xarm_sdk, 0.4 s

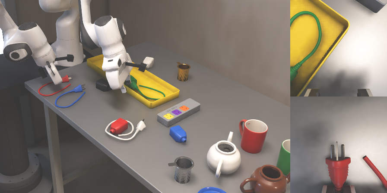R 338 164 18, 8 35 -93, 98 -21 0, 10. L 634 327 81, 26 21 -94, 64 -77 1, 51. Camera 1733 -436 861, -67 52 -53, 60 80 4
right.set_servo_cartesian([338.3, 164.0, 17.5, -179.9, -21.0, 77.5])
right.set_gripper_position(111)
left.set_servo_cartesian([633.9, 327.2, 80.6, 179.6, -19.7, 40.0])
left.set_gripper_position(540)

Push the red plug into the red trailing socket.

right.set_servo_cartesian([340.1, 161.1, 41.4, -179.8, -21.0, 78.3])
right.set_gripper_position(0)
left.set_servo_cartesian([672.2, 290.6, 78.5, 179.7, -20.3, 57.0])
